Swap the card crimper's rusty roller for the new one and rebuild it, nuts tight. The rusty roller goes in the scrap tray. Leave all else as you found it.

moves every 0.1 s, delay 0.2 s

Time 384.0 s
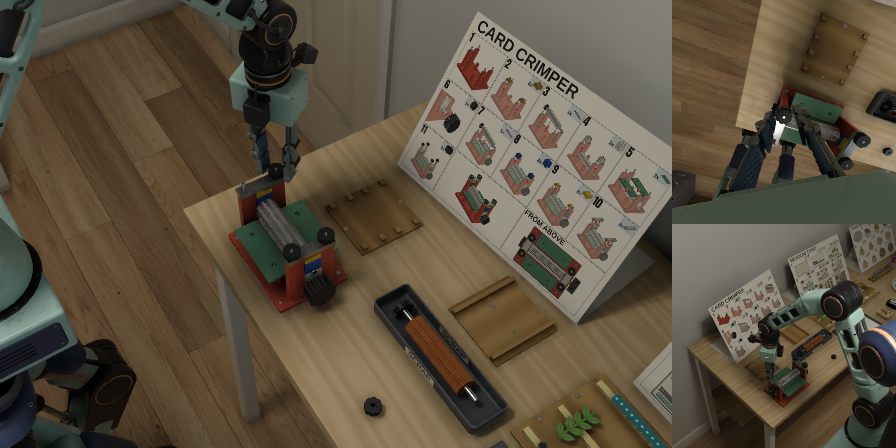C551 R472740468500600500595500469033e422610427

R500501500499446499500
R500500500500445499500
R500500500500445500500
R500500500500445500500
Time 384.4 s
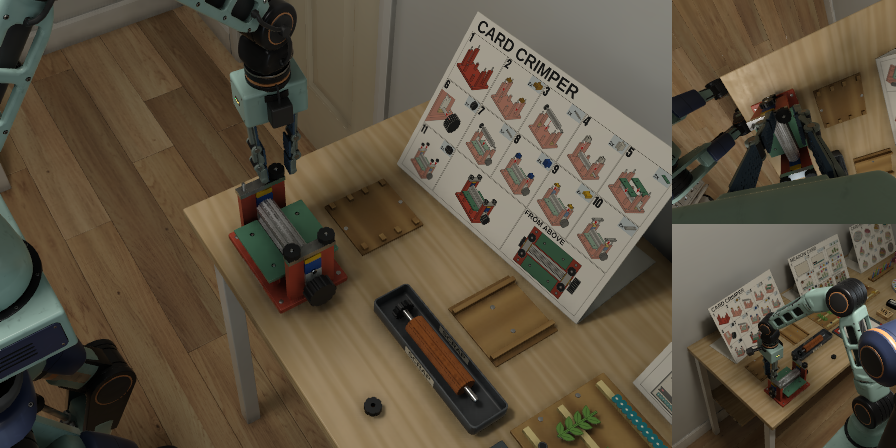C551 R472740468500600500587500550033e425610422

R500500500500446500500
R500500499499446500500
R500500500499450500467
R500501501500468500500
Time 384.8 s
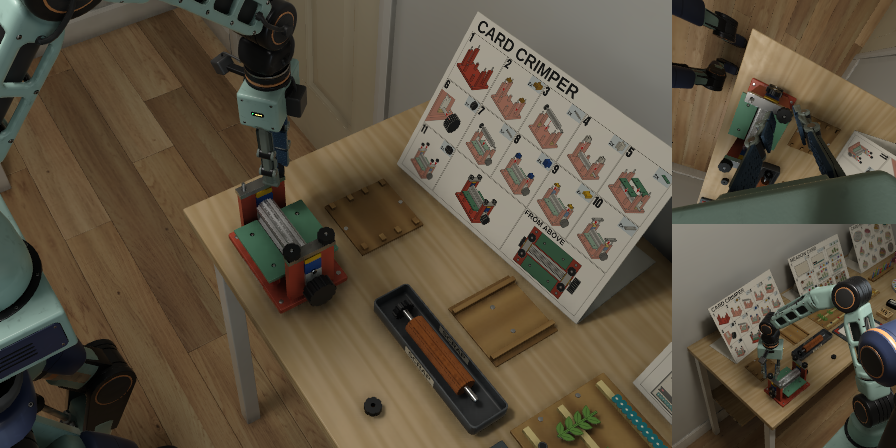C551 R472740468500600500520500598033e430612417

hold
R500500499500499500500
hold
hold
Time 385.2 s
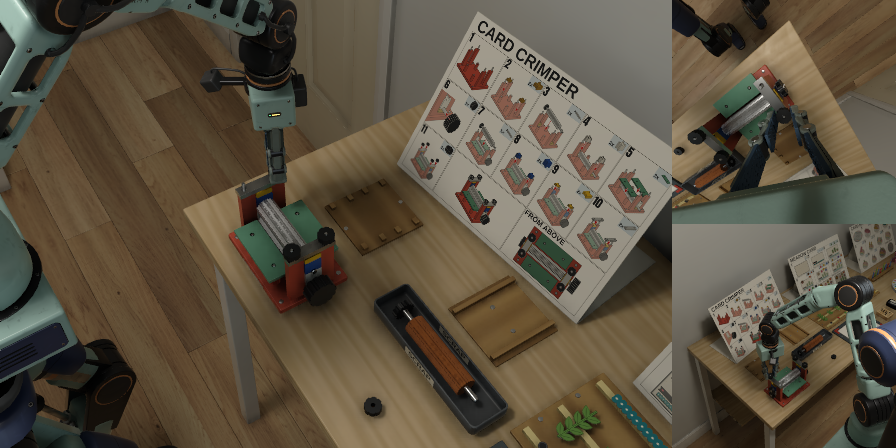C551 R472740468500600500481500598024e432613414

hold
hold
R500500499500522500500
R500500499500544500500
R500500499501551500500
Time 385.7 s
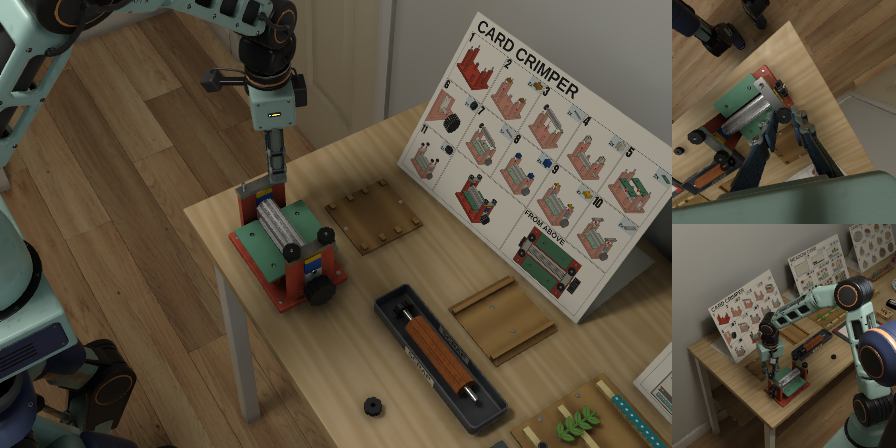C551 R472740468500600500486500599024e432613413

R500500500501551500500
R500500500501552500500
R500500500501552500500
R500500500501551500500
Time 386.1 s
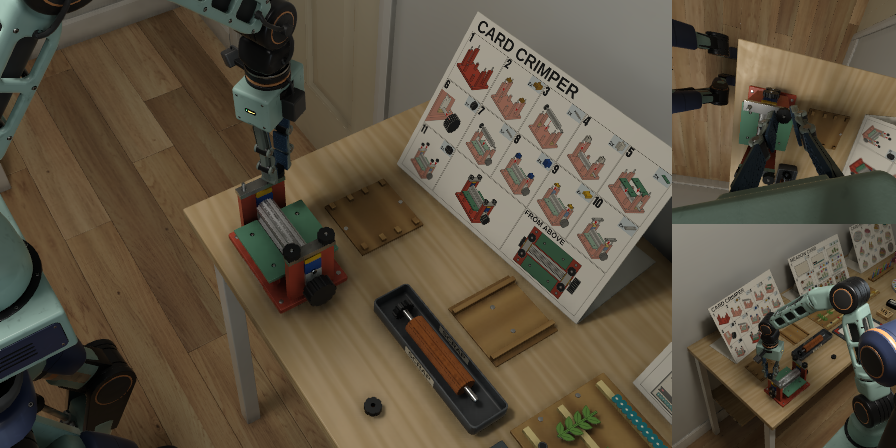C551 R472740468500600500559500581024e428611419

R500500500501550500500
R500500500501552500500
R500500500501552500500
R500500500500551500500
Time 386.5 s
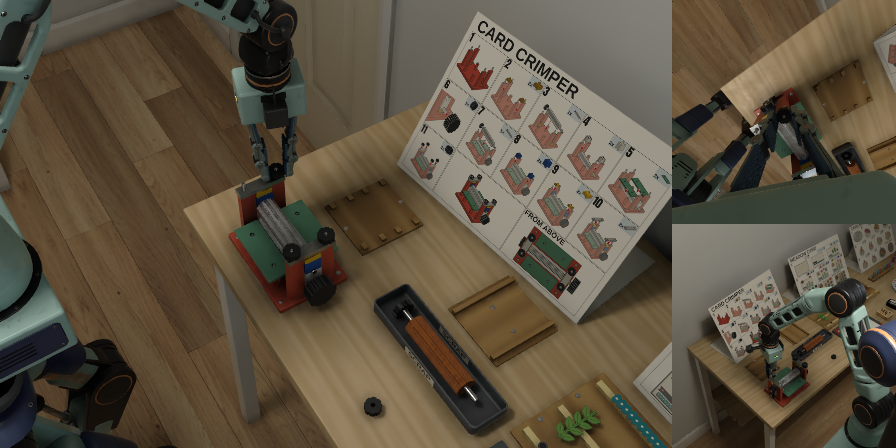C551 R472740468500600500599500515024e425610423

R500500500500552500500
R500499500500552500500
R500499500501551501500
R500499500501550501500
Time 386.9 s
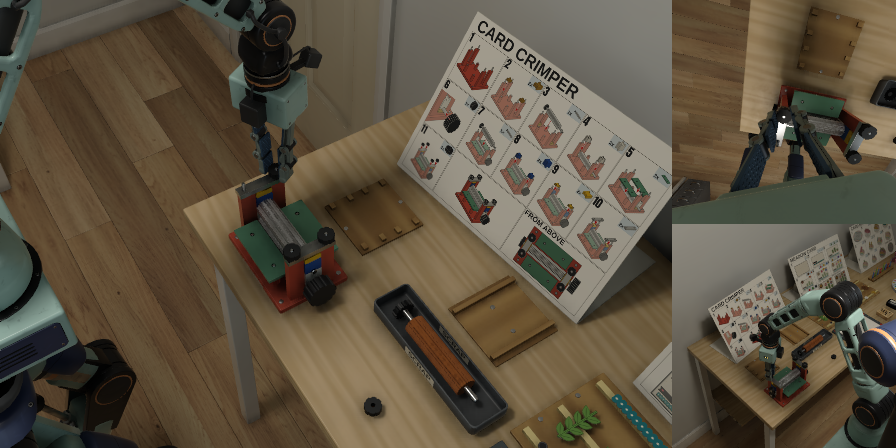C551 R472740468500600500580500440024e421610428

R500499500501551501500
R500499500501552501500
R500499500501550500500
R500499500501541500500
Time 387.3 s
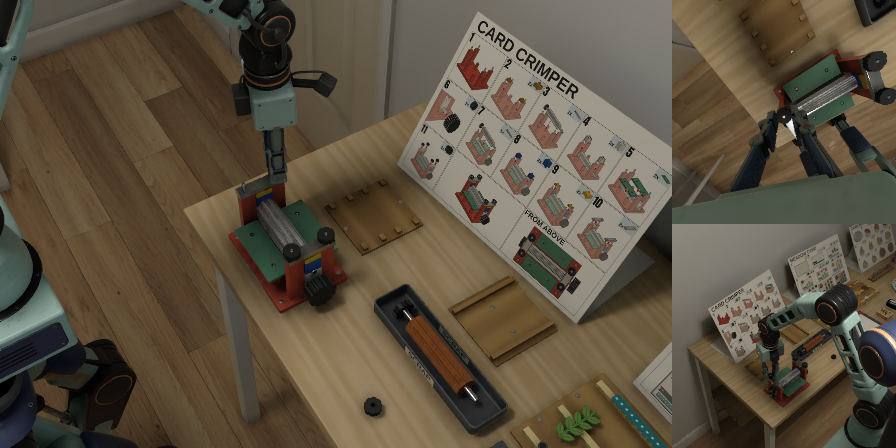C551 R472740468500600499515499401024e418610433

R500499500501530500500
R500499500501525500500
R500499500501524500500
R500499500501524500500
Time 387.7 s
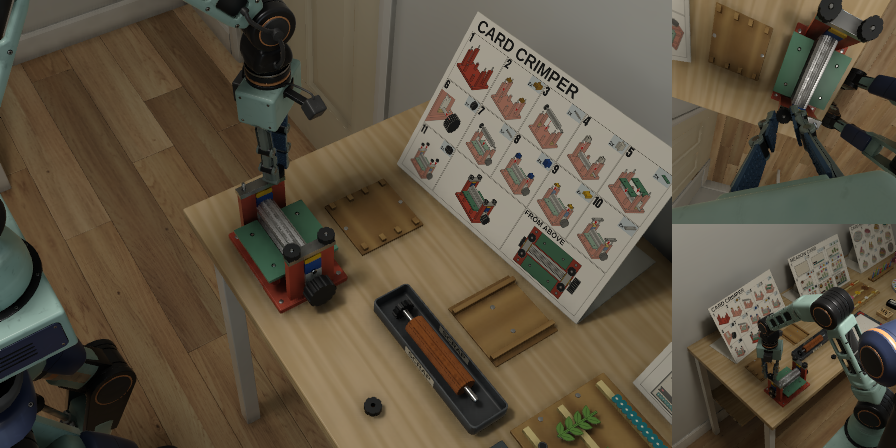C551 R472740468500600499459499409024e416610436

R500499500501524500500
R500499500501524500500
R500499500501524500500
R500499500501525500500
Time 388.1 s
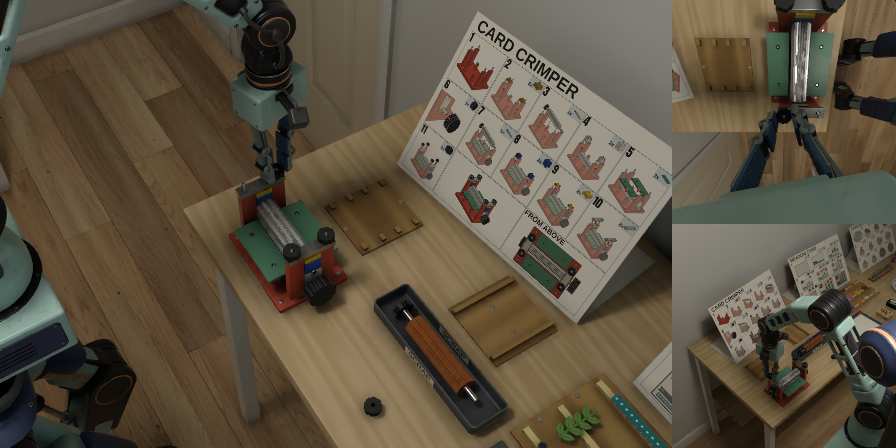C551 R472740468500600499429499430024e414611439

R500499500500523500500
R500499500500517499500
R500499500500512499500
R500499500500510500500
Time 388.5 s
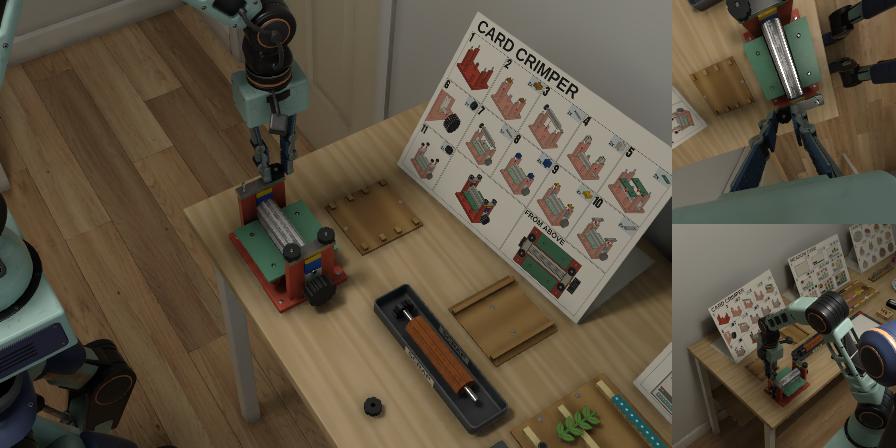C551 R472740468499600500409499458024e413611441

R500499500500509500500
R500500500500499500500
hold
hold
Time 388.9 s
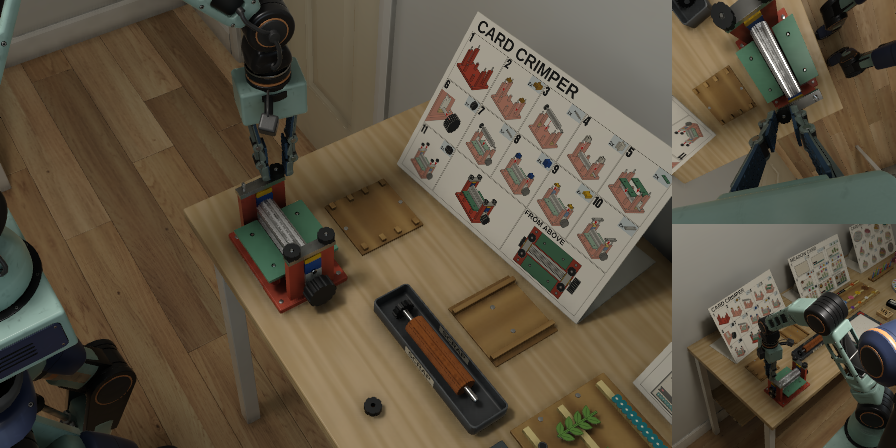C551 R472740468500600500405500470023e412611442

hold
hold
R500500500500499500514
hold
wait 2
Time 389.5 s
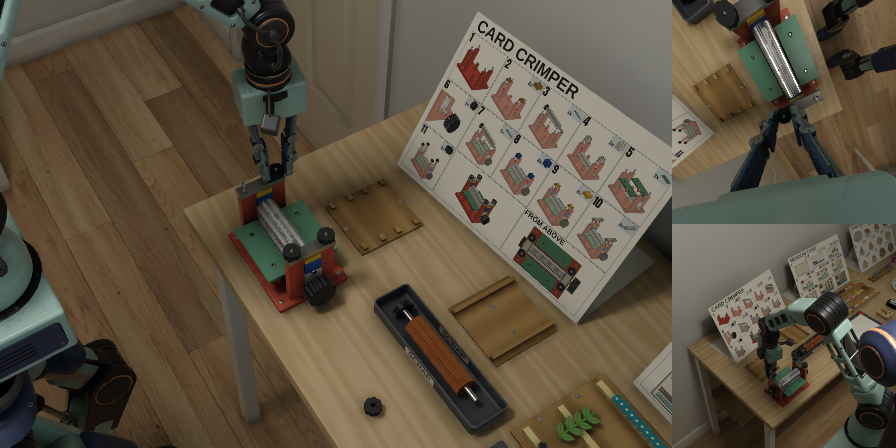C551 R472740468500600500406500467024e412611442

hold
hold
R500492500
R500484500
R500484500
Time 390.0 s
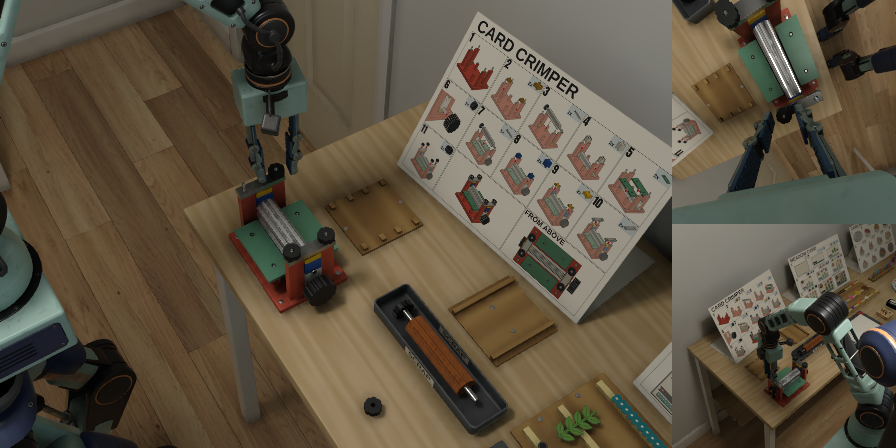C551 R472740468500600500406500466038e412611441

R500490499501500500503
R503496494500497500500
R506499486500493500500
R512500473500487500500
